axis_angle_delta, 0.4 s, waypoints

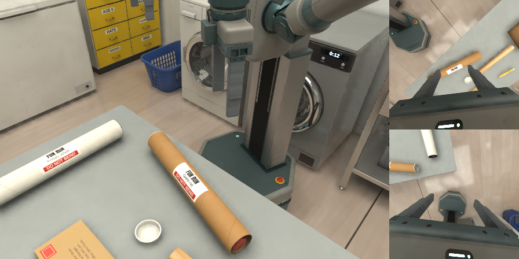R 520 42 322, 0 0 -100, 0 -100 0, 128. L 522 539 287, -2 2 -100, 24 97 2, 87. Camera 823 992 636, -36 -69 -63, -89 45 0

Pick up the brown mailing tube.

right position: 0.0 0.0 0.0; rotation: 0.82 -0.57 -0.02 0.1
left position: 2.4 -0.5 -5.1; rotation: 0.09 0.09 -0.99 28.4
